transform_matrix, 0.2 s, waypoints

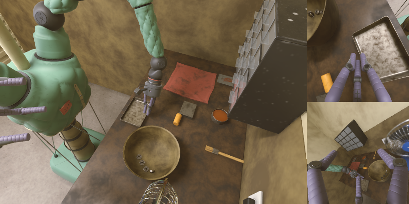R 438 -251 478, 83 55 -7, 54 -84 -12, 102. L 518 113 45, 1 -55 -83, -100 -2 0, 14. Camera 727 -358 767, -22 58 -78, 92 38 2
right matrix: 0.124 0.537 0.834 0.438 -0.059 -0.835 0.547 -0.251 0.991 -0.117 -0.071 0.478; gripper: 0.102
left matrix: 0.019 -1.000 0.013 0.518 -0.833 -0.023 -0.553 0.113 0.553 -0.001 -0.833 0.045; gripper: 0.014

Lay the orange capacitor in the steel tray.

right matrix: 0.123 0.537 0.834 0.438 -0.059 -0.835 0.547 -0.252 0.991 -0.116 -0.071 0.478
left matrix: 0.128 -0.987 0.100 0.525 -0.838 -0.162 -0.521 0.115 0.530 -0.017 -0.848 0.071
